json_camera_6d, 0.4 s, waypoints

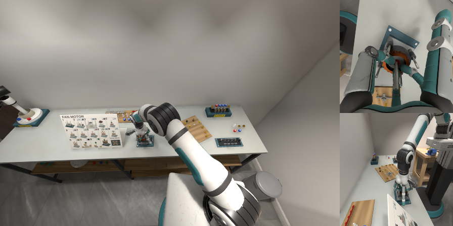R -222 193 985, 0 65 76, 42 -69 59, 21, tips 0 -19 133, 107 -35 134, 11 15 133, -11 15 133, -107 -35 135. Base. Camera 1808, 0 -65 -76
{"arm": {"position": [-0.222, 0.193, 0.985], "rotation": [-0.908, -0.320, 0.270, 0.418, -0.690, 0.591], "gripper": 0.021, "thumb": [0.000, -0.019, 0.133], "index": [0.107, -0.035, 0.134], "middle": [0.011, 0.015, 0.133], "ring": [-0.011, 0.015, 0.133], "little": [-0.107, -0.035, 0.135]}, "base": [0.000, 0.000, 0.000]}

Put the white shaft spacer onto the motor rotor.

{"arm": {"position": [-0.212, 0.181, 0.967], "rotation": [-0.908, -0.320, 0.270, 0.418, -0.690, 0.591], "gripper": 0.023, "thumb": [0.000, -0.019, 0.133], "index": [0.114, -0.037, 0.127], "middle": [0.011, 0.015, 0.133], "ring": [-0.011, 0.015, 0.133], "little": [-0.110, -0.036, 0.131]}, "base": [-0.001, 0.000, 0.000]}
